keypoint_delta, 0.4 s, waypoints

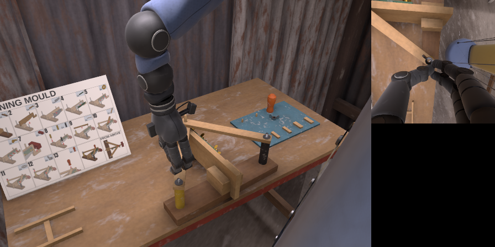R -38 576 607, 14 99 0, 51 -7 -85, 0, tips 0 -8 176, 15 7 178, -15 4 176. Base. Camera 1593, -2 59 81, 100 3 0

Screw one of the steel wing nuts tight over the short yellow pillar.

R481518475498500498498500498t500508496i500490495m500496498 B500500500
